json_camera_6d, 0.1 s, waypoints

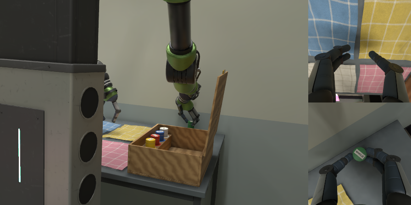R 186 97 1436, 32 79 52, 71 17 -69, 29, tips 0 -24 146, 12 23 147, -12 21 147. L -220 77 1329, -5 98 18, 93 11 -35, 44, tips 0 31 146, 12 -30 147, -12 -30 147. Base. Camera 1200, 5 -98 -18
{"right": {"position": [0.186, 0.097, 1.436], "rotation": [0.631, -0.584, 0.510, 0.709, 0.166, -0.686], "gripper": 0.029, "thumb": [0.000, -0.024, 0.146], "index": [0.012, 0.023, 0.147], "middle": [-0.012, 0.021, 0.147]}, "left": {"position": [-0.220, 0.077, 1.329], "rotation": [0.367, -0.148, 0.918, 0.929, 0.114, -0.353], "gripper": 0.044, "thumb": [0.000, 0.031, 0.146], "index": [0.012, -0.030, 0.147], "middle": [-0.012, -0.030, 0.147]}, "base": [0.000, 0.000, 0.000]}

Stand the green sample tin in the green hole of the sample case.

{"right": {"position": [0.184, 0.097, 1.436], "rotation": [0.634, -0.581, 0.511, 0.705, 0.162, -0.690], "gripper": 0.013, "thumb": [0.000, -0.017, 0.144], "index": [0.012, 0.018, 0.146], "middle": [-0.012, 0.017, 0.146]}, "left": {"position": [-0.220, 0.077, 1.329], "rotation": [0.367, -0.150, 0.918, 0.929, 0.116, -0.352], "gripper": 0.043, "thumb": [0.000, 0.031, 0.146], "index": [0.012, -0.031, 0.147], "middle": [-0.012, -0.031, 0.147]}, "base": [0.000, 0.000, 0.000]}
